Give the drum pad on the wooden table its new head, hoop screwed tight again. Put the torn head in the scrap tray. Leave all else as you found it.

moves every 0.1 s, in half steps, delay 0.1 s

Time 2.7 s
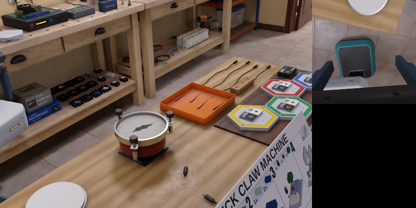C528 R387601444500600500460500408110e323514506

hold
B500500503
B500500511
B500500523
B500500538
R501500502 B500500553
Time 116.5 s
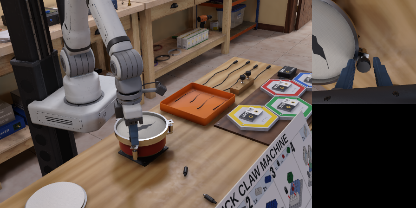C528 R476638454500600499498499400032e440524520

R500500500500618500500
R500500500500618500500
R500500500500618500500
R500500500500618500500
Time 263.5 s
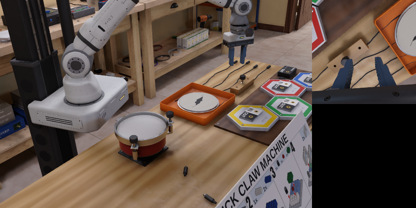C528 R578632576500600500408500462038e492546568

R537566544499452498500
R525564531502460499500
R512540515502476499500
hold
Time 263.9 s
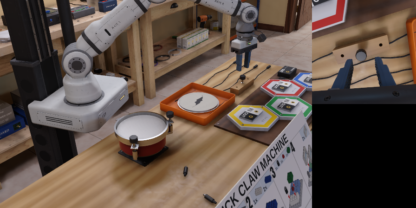C528 R585645584500600500424500435038e499555571

R500498500
hold
R500504500
R500518500
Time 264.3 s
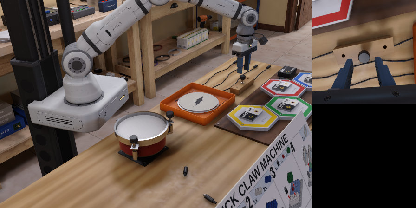C528 R586646584500600500425500434038e499555571

R500534500
R500540500
R498534501
R500516500
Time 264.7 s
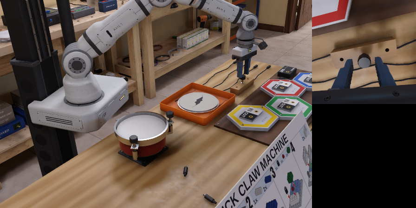C528 R586652584500600500425500434038e501558572

R500506500
hold
R498500499500500500462
hold
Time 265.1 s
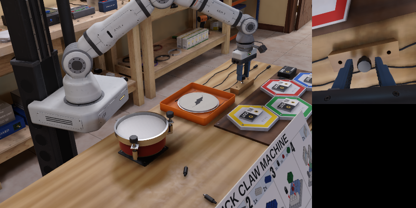C528 R586654584500600500425500434038e501558572

R500498500
hold
hold
hold
